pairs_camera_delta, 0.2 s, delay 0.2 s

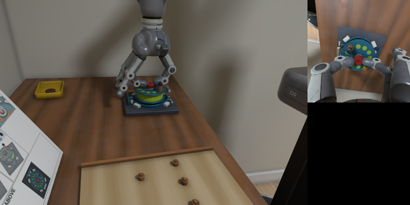R -13 -55 708, -4 89 46, -95 11 -31, 19, tips 0 -23 157, 30 103 173, 0 20 160, -30 97 176. Base. Camera 1143, 5 -89 -46

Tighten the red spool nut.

position x=+1 y=+0 z=+1 rotation rx=-2.4 ry=+41.4 rz=+21.7 grip=-15 thumb thumb_x=+0 thumb_y=+16 thumb_z=-8 index index_x=+0 index_y=-2 index_z=+1 middle middle_x=+0 middle_y=-27 middle_z=-16 ring ring_x=+0 ring_y=-1 ring_z=+0 | base forward=+0 left=+0 turn_left=+0.0
